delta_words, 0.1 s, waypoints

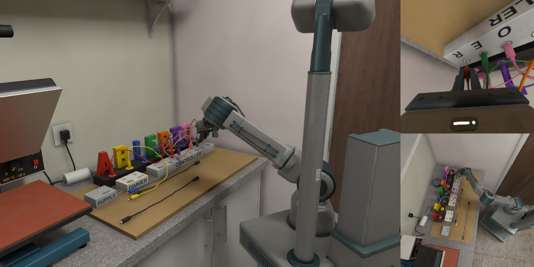R 5 475 1533, -26 76 59, -92 0 -40, 13. Base. Camera 568, -1 29 96, 100 2 0

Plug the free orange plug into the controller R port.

R down 4 close 13 B500500500
